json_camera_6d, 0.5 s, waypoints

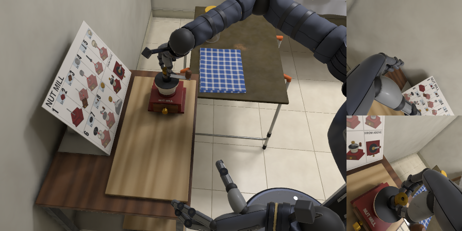R -23 -164 1021, 1 61 79, -35 -74 57, 23, tips 14 28 123, 23 66 125, 6 65 124, -10 42 56, -22 41 51. L 52 140 569, -60 -58 56, 75 -65 13, 96, tips 15 12 123, 21 -106 124, 4 -106 125, -13 -107 122, -28 -104 102. Base. Camera 900, -1 -61 -80
{"right": {"position": [-0.023, -0.164, 1.021], "rotation": [-0.937, 0.282, -0.204, -0.348, -0.741, 0.575], "gripper": 0.023, "thumb": [0.014, 0.028, 0.123], "index": [0.023, 0.066, 0.125], "middle": [0.006, 0.065, 0.124], "ring": [-0.010, 0.042, 0.056], "little": [-0.022, 0.041, 0.051]}, "left": {"position": [0.052, 0.140, 0.569], "rotation": [-0.286, -0.494, -0.821, 0.750, -0.649, 0.128], "gripper": 0.096, "thumb": [0.015, 0.012, 0.123], "index": [0.021, -0.106, 0.124], "middle": [0.004, -0.106, 0.125], "ring": [-0.013, -0.107, 0.122], "little": [-0.028, -0.104, 0.102]}, "base": [0.000, 0.000, 0.000]}

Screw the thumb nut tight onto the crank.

{"right": {"position": [-0.026, -0.164, 1.020], "rotation": [-0.858, -0.404, 0.317, 0.513, -0.686, 0.516], "gripper": 0.008, "thumb": [0.018, 0.039, 0.121], "index": [0.023, 0.061, 0.124], "middle": [0.007, 0.062, 0.123], "ring": [-0.010, 0.043, 0.056], "little": [-0.022, 0.042, 0.051]}, "left": {"position": [0.051, 0.140, 0.569], "rotation": [-0.286, -0.494, -0.821, 0.751, -0.648, 0.128], "gripper": 0.096, "thumb": [0.015, 0.012, 0.123], "index": [0.021, -0.106, 0.124], "middle": [0.004, -0.106, 0.125], "ring": [-0.013, -0.107, 0.122], "little": [-0.028, -0.104, 0.102]}, "base": [0.000, 0.000, 0.000]}
